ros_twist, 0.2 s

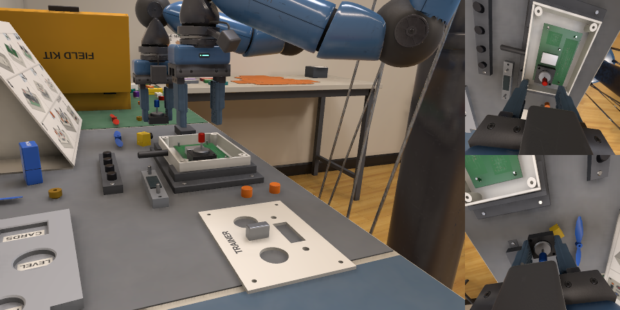R 490 -209 69, 0 0 -100, 99 10 0, 43. L 431 10 105, 0 0 -100, -99 -16 0, 54. Base. Camera 543 634 238, -26 -92 -30, -96 26 3

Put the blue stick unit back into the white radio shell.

right_twist: {linear: {x: -0.078, y: 0.193, z: 0.025}, angular: {x: 0.00, y: 0.00, z: 0.00}}
right_gripper: {position: 0.033}
left_twist: {linear: {x: 0.076, y: 0.054, z: 0.024}, angular: {x: 0.00, y: -0.01, z: 1.44}}
left_gripper: {position: 0.094}
cmd_vel: {linear: {x: 0.000, y: 0.000}, angular: {z: 0.00}}
